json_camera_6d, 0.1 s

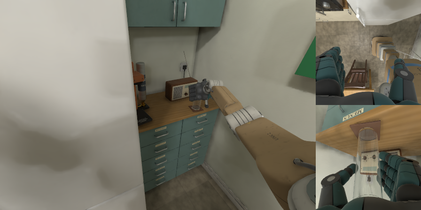R 304 -82 999, -4 9 100, -100 3 -4, 64, tips 0 -47 180, 43 42 183, 14 42 183, -14 42 183, -43 42 183. L -418 101 61, 0 86 52, 90 -22 37, 156, tips 0 97 180, 43 -93 183, 14 -93 183, -14 -93 183, -43 -93 183. Camera 577, 0 -86 -52
{"right": {"position": [0.304, -0.082, 0.999], "rotation": [0.031, 0.996, -0.088, -0.999, 0.028, -0.044], "gripper": 0.064, "thumb": [0.000, -0.047, 0.180], "index": [0.043, 0.042, 0.183], "middle": [0.014, 0.042, 0.183], "ring": [-0.014, 0.042, 0.183], "little": [-0.043, 0.042, 0.183]}, "left": {"position": [-0.418, 0.101, 0.061], "rotation": [-0.429, -0.467, 0.773, 0.904, -0.219, 0.368], "gripper": 0.156, "thumb": [0.000, 0.097, 0.180], "index": [0.043, -0.093, 0.183], "middle": [0.014, -0.093, 0.183], "ring": [-0.014, -0.093, 0.183], "little": [-0.043, -0.093, 0.183]}}

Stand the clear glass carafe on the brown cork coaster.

{"right": {"position": [0.304, -0.078, 1.001], "rotation": [0.031, 0.995, -0.090, -0.999, 0.027, -0.044], "gripper": 0.066, "thumb": [0.000, -0.048, 0.180], "index": [0.043, 0.044, 0.183], "middle": [0.014, 0.044, 0.183], "ring": [-0.014, 0.044, 0.183], "little": [-0.043, 0.044, 0.183]}, "left": {"position": [-0.418, 0.100, 0.061], "rotation": [-0.428, -0.467, 0.774, 0.904, -0.220, 0.367], "gripper": 0.156, "thumb": [0.000, 0.097, 0.180], "index": [0.043, -0.093, 0.183], "middle": [0.014, -0.093, 0.183], "ring": [-0.014, -0.093, 0.183], "little": [-0.043, -0.093, 0.183]}}
